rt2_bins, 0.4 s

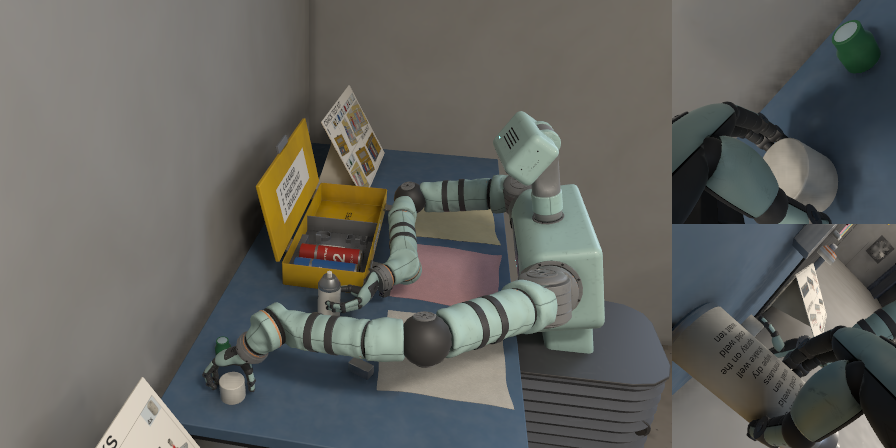R 551 129 87, 99 13 -10, -13 99 -1, 45, tips 13 12 104, 17 70 105, 4 70 106. L 712 388 30, 0 0 -100, -100 1 0, 64, tips 13 2 105, 18 -74 105, 3 -76 105. Base. Camera 353 1289 946, 14 -86 -49, -98 -17 2

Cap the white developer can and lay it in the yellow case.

0 128 128 128 128 128 128 158 128 128 128 128 128 128 128 128 128 128 128 128 128 128 128 94 128 124 128 128 133 128 128 133 128 128 128 128
